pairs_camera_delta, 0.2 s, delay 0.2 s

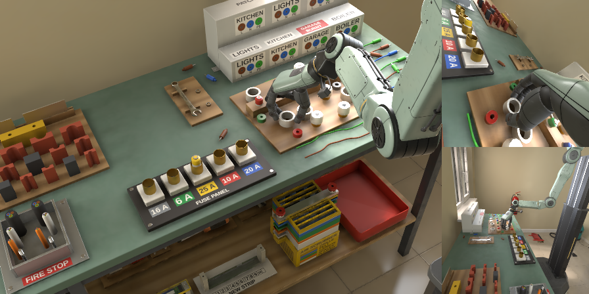R 183 -87 1383, 6 70 71, -90 -28 34, 37, tips 20 29 149, 30 86 150, 8 85 150, -13 48 78. Base. Camera 975, -6 -70 -71

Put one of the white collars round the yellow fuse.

position x=-1 y=-14 z=-14 grip=-16 thumb thumb_x=+1 thumb_y=+10 thumb_z=-2 index index_x=+0 index_y=-5 index_z=-1 middle middle_x=-1 middle_y=-5 middle_z=-2 ring ring_x=+0 ring_y=+0 ring_z=-6
